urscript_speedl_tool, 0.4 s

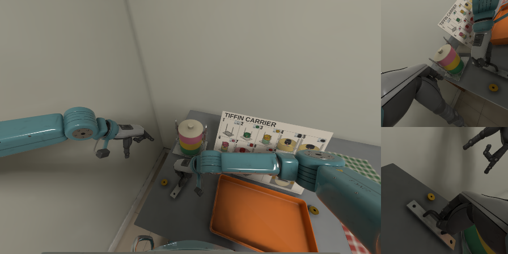R -32 570 242, 0 100 0, -87 0 50, 3, tips 15 35 124, 20 54 125, 4 53 125. L -205 431 303, 0 100 0, -69 0 -72, 71, tips 15 12 123, 15 -104 124, 6 -44 75. Base. Head 0 46. Camera 628, 0 72 69, 100 0 0

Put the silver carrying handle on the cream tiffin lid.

speedl(in_tool([-0.009, 0.001, -0.111, 0.01, -0.01, 0.16]), a=5) # right
rq_move(255) # right
set_thumb([0.000, 0.000, 0.000]) # right
set_index([0.000, 0.000, 0.000]) # right
set_middle([0.000, 0.000, 0.000]) # right
speedl(in_tool([0.000, 0.000, 0.000, 0.00, 0.00, 0.00]), a=5) # left
rq_move(67) # left
set_thumb([0.000, 0.000, 0.000]) # left
set_index([0.000, 0.000, 0.000]) # left
set_middle([0.000, 0.000, 0.000]) # left
set_base([0.000, 0.000, 0.000])
set_head([0.00, 0.00])
